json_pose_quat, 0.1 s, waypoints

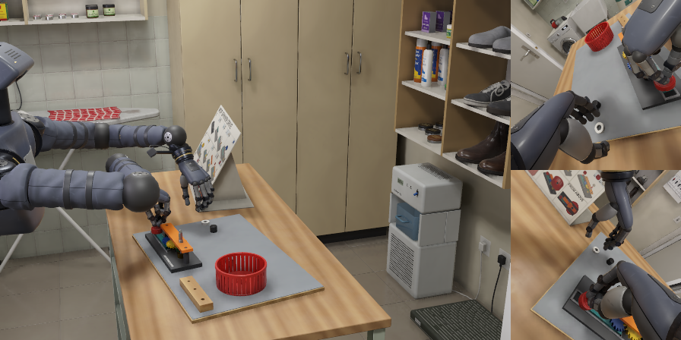R 438 79 70, 0 -1 -100, 94 34 0, 0, tips 15 42 124, 23 50 125, 6 51 125, -10 40 63, -21 39 56. L 557 172 78, 0 0 -100, -51 86 0, 45, tips 15 -17 124, 21 -77 126, 4 -77 125, -12 -78 122, -27 -80 109. Base. Camera 399 -1708 828, 18 93 -32, 98 -19 -1
{"right": {"position": [0.438, 0.079, 0.070], "rotation": [0.002, 0.573, 0.820, -0.002], "gripper": 0.000, "thumb": [0.015, 0.042, 0.124], "index": [0.023, 0.050, 0.125], "middle": [0.006, 0.051, 0.125], "ring": [-0.010, 0.040, 0.063], "little": [-0.021, 0.039, 0.056]}, "left": {"position": [0.557, 0.172, 0.078], "rotation": [0.001, 0.262, -0.965, 0.002], "gripper": 0.045, "thumb": [0.015, -0.017, 0.124], "index": [0.021, -0.077, 0.126], "middle": [0.004, -0.077, 0.125], "ring": [-0.012, -0.078, 0.122], "little": [-0.027, -0.080, 0.109]}, "base": [0.000, 0.000, 0.000]}

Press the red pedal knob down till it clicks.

{"right": {"position": [0.438, 0.079, 0.064], "thumb": [0.015, 0.045, 0.123], "index": [0.023, 0.048, 0.124], "middle": [0.006, 0.050, 0.124], "ring": [-0.010, 0.040, 0.061], "little": [-0.021, 0.040, 0.055]}, "left": {"position": [0.558, 0.172, 0.079], "thumb": [0.015, -0.016, 0.124]}, "base": [0.000, 0.000, -0.001]}
